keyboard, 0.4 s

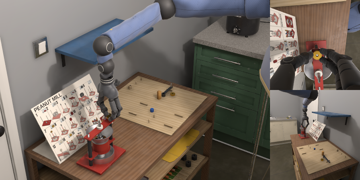R -139 1120 1676, 0 100 1, 76 0 -65, 18, tips 0 -16 176, 15 24 178, -15 25 178. Base. Camera 2129, -1 51 86, 100 1 0

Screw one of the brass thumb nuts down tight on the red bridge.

> d5 w3 e42 x15
